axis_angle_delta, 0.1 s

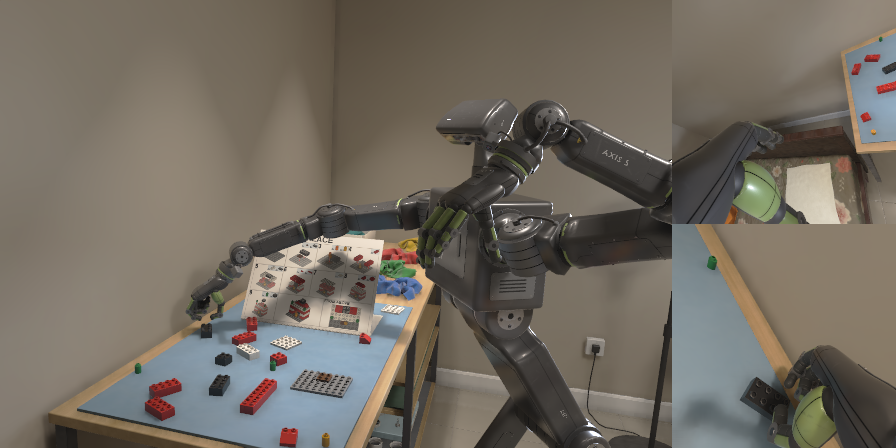R 659 -412 846, -1 -1 -100, 100 3 -1, 11, tips 17 28 106, 18 65 108, 6 43 74, -10 40 66, -21 39 60. L 276 402 1228, 0 0 -100, -100 0 0, 96, tips 15 12 123, 21 -106 124, 4 -106 125, -13 -107 122, -28 -104 102. Base. Camera 638 1112 1410, -23 -96 -18, -97 23 3

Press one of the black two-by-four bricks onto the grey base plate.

right position: 0.0 0.0 0.0; gripper: 1.1; thumb: 0.0 0.0 0.0; index: 0.0 0.0 0.0; middle: 0.0 0.0 0.0; ring: 0.0 0.0 0.0; little: 0.0 0.0 0.0
left position: 0.0 0.0 0.0; rotation: -0.79 -0.60 -0.06 0.1
base: 0.0 0.0 0.0
